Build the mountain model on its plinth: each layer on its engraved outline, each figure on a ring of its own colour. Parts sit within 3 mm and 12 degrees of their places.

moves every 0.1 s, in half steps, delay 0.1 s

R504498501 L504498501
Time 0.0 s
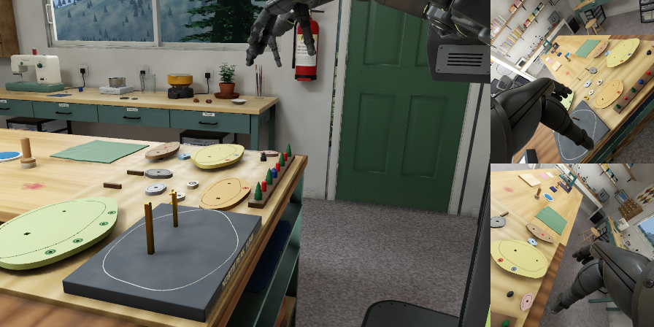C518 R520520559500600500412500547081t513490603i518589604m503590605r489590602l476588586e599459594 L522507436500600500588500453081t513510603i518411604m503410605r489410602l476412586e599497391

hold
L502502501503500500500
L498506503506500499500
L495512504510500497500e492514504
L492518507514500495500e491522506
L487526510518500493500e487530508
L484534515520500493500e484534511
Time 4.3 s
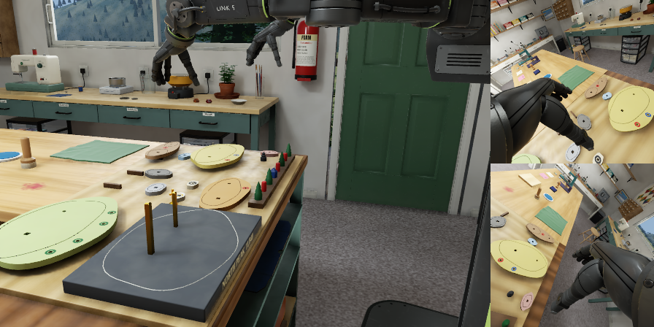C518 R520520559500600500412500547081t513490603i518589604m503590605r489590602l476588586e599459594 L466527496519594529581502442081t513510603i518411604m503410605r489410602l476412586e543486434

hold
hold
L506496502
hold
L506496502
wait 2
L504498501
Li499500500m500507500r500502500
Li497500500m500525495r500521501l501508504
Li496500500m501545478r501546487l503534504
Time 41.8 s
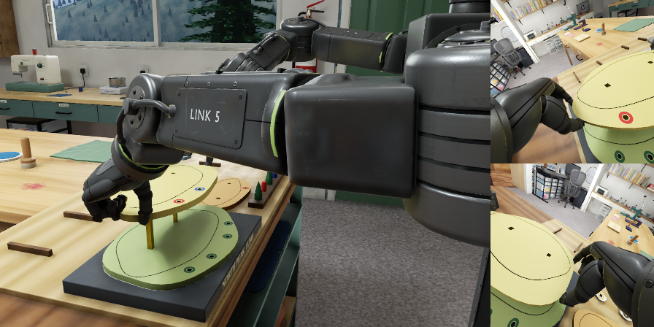C518 R478561433496594467401500510038t506505604i513574606m505537562r492534556l482533550e539503510 L465561376508594533596501473016t513480604i513440605m505464562r492466555l482467550e536513300

R503530490t510509501i505493501 L506532512
R504530491 L505532514
R506540489i504494500 L503540512i502513498
R503550490t510508501e490532487 L504550511
R503560490e490536487 L504558511
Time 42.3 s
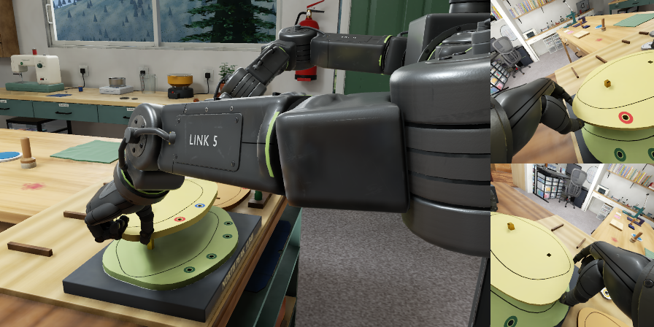C518 R478568433497594466400500510038t506505604i513575606m505537562r492534556l482533550e539508510 L465569376508594533596501473016t512480604i512440605m505464562r492466555l482467550e535515301

R503560490t511508501i505495501 L506558512t514482495i503514497
R503550490i504495501 L506550512
R504536491i504496501 L506536512t514483495
R503520490 L506522512i502514497
Rt511508502i504496501
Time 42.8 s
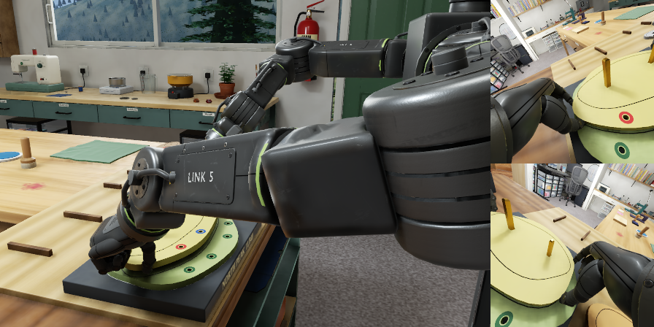C518 R478579433497594466400500510039t506504604i513575606m505537562r492534556l482533550e538514509 L465580376508594533596501474016t513480604i513440606m505464562r492466555l482467550e533517302

R503502490i504496501 Lt513483495
Rt512507501i505497500
hold
Ri504497500
Rt515500501i504503501 L503498510t513488496i502510497
R504500495t515498501i504505501 L501498506t513491497i502507498
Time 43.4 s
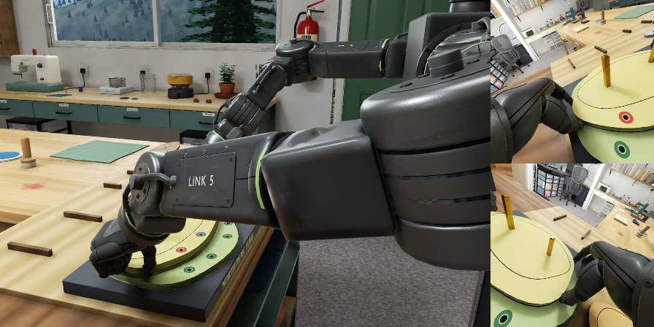C518 R478580433497594466400500509039t506505604i513575605m505537562r492534556l482533550e538515509 L465580376508594533596501474016t513480604i513440606m505464562r492466555l482467550e533517302

R506500499t515497501i504505501 L500498500t513492497i502506498
R506498505t515498501i503503500 L502496497t512494498i502505499
R507496508t514498501i501502500 L501494496t510495498i501503499
R506492509t512498501i500501500 L501490496t508496499i500501500
R504490508i497500500 L500488497t506498499i500499500
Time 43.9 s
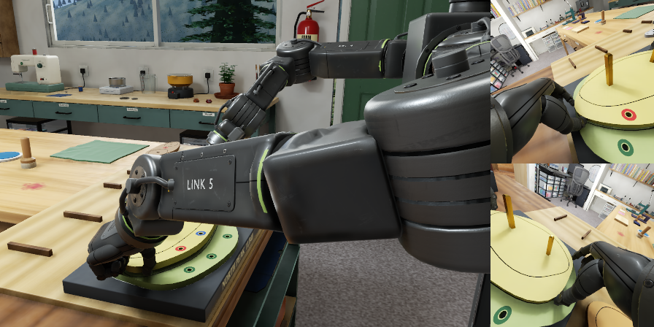C518 R479580434497594466400500508048t513499605i518583606m505537562r492534556l482533550e538515510 L465580375508594533596501473015t518481604i514442604m505464562r492466555l482467550e533517302

Ri496499500 Lt504499500i499496501
Rt505501500i496499500 Lt502500500i499493501
Rt502501500 L502498501t500501500
Rt501501499 Lt498501500i499496500
Rt500501499 Lt497502500i499498500
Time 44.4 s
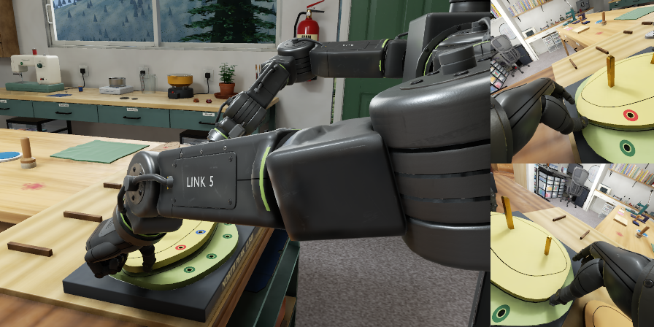C518 R479579435497594466400500508051t518496605i513583606m505537562r492534556l482533550e539515511 L464579374508594534596501473020t520482604i513436605m505464562r492466555l482467550e534516302

Rt499501499 Lt496502500
Rt495499500 Lt495504501
R503498502t495499500 L503498502t496503501
R504500505t496499500
L505498504t498501500
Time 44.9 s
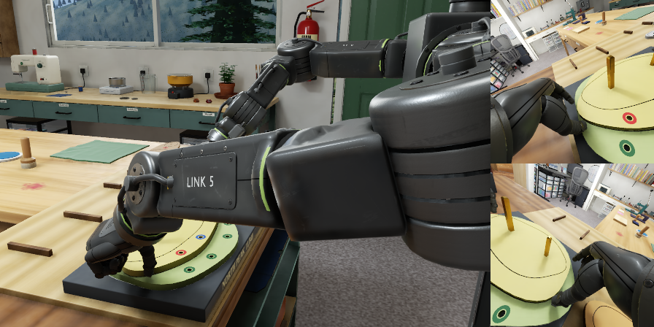C518 R479579435497594466400500509051t514496604i513582606m505537562r492534556l482533550e539515511 L464579374508594534596501474025t514486605i512435605m505464562r492466555l482467550e534516302

hold
L503498502
Rt499500500 L502498501
hold
L502496501
R503492502 L502478501
R505484504t500502500i500501499 L502454501t500498500i500502500
